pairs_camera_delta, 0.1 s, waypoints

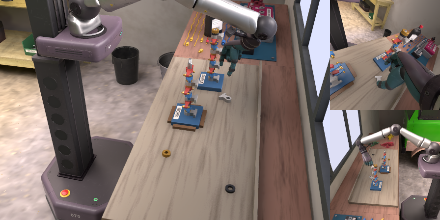R 226 -158 1371, -23 82 52, -28 -57 78, 39, tips 15 10 125, 15 83 125, 6 43 74, -10 40 66, -21 39 60. Base. Camera 864, 0 -81 -59

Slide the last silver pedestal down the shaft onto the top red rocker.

position x=+15 y=+42 z=+36 rotation rx=+0.5 ry=-12.2 rz=-10.5 grip=-1 thumb thumb_x=+0 thumb_y=+0 thumb_z=+0 index index_x=+0 index_y=+0 index_z=+0 middle middle_x=+1 middle_y=+0 middle_z=-1 ring ring_x=+0 ring_y=+0 ring_z=+0 little little_x=+0 little_y=+0 little_z=+0 | base forward=+0 left=+0 turn_left=+0.0
